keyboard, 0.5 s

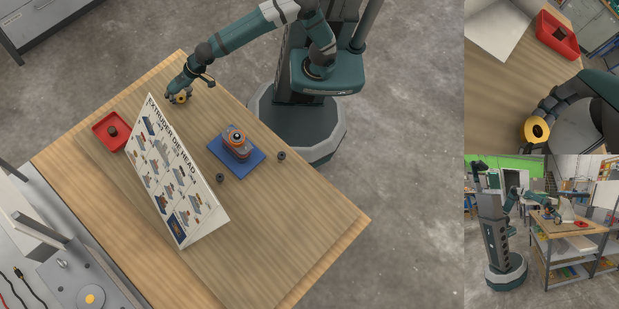R -176 1303 784, 0 100 0, -94 0 -34, 31, tips 15 22 124, 21 69 125, 4 68 125. Base. Camera 2137, 1 92 39, 100 -1 0

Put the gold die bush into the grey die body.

> r14 x15 thumb 1 2 -1 index 0 -2 -1
